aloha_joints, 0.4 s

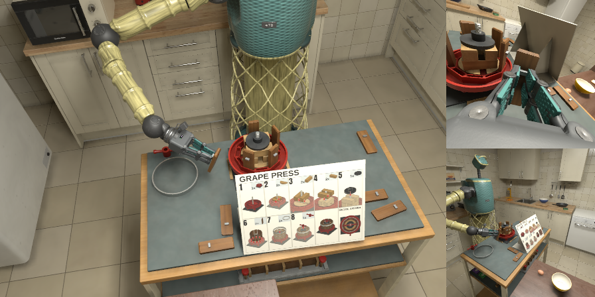R joints 61 66 98 104 -28 -31 -87, 730 -203 1035, 29 90 -33, 95 -31 -1, 15. Torso joints 817. Base. Camera 1598 35 2110, -64 -13 -76, -11 99 -8
[1.058, 1.145, 1.708, 1.822, -0.496, -0.533, -1.527, 0.13, 0.817, 0.000, 0.000, 0.000]

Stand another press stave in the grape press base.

[0.848, 1.152, 1.871, 1.855, -0.218, -0.749, -1.860, 0.07, 0.817, 0.000, 0.000, 0.000]
